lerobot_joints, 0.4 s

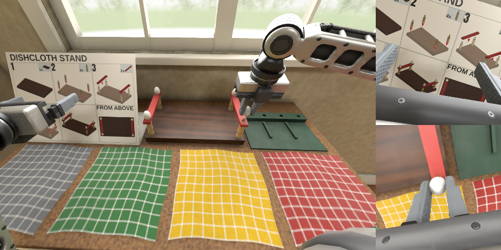R joints 103 71 -92 120 87 -93 69, 405 -309 141, 19 -8 -98, -35 -94 0, 21. L joints 19 10 -1 136 15 -76 3, 507 202 217, 96 -17 -21, -18 -98 0, 110. Torso joints 307. Base. Head -18 42. Camera 120 -26 407, 71 -23 -67, -31 -95 0
{"right_j1.pos": 103.1, "right_j2.pos": 70.7, "right_j3.pos": -91.9, "right_j4.pos": 119.7, "right_j5.pos": 87.5, "right_j6.pos": -92.9, "right_j7.pos": 69.2, "right_grip.pos": 19, "left_j1.pos": 19.3, "left_j2.pos": 9.7, "left_j3.pos": -0.5, "left_j4.pos": 135.6, "left_j5.pos": 15.0, "left_j6.pos": -75.7, "left_j7.pos": 2.7, "left_grip.pos": 100, "t1.pos": 307.4, "forward.pos": 0.0, "left.pos": 0.0, "turn_left.pos": 0.0, "pan.pos": -18.0, "tilt.pos": 42.1}

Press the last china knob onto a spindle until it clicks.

{"right_j1.pos": 102.5, "right_j2.pos": 70.7, "right_j3.pos": -92.1, "right_j4.pos": 119.6, "right_j5.pos": 86.9, "right_j6.pos": -92.3, "right_j7.pos": 69.2, "right_grip.pos": 0, "left_j1.pos": 19.3, "left_j2.pos": 9.8, "left_j3.pos": -0.5, "left_j4.pos": 135.6, "left_j5.pos": 15.0, "left_j6.pos": -75.7, "left_j7.pos": 2.7, "left_grip.pos": 100, "t1.pos": 307.4, "forward.pos": 0.0, "left.pos": 0.0, "turn_left.pos": 0.0, "pan.pos": -18.0, "tilt.pos": 42.0}
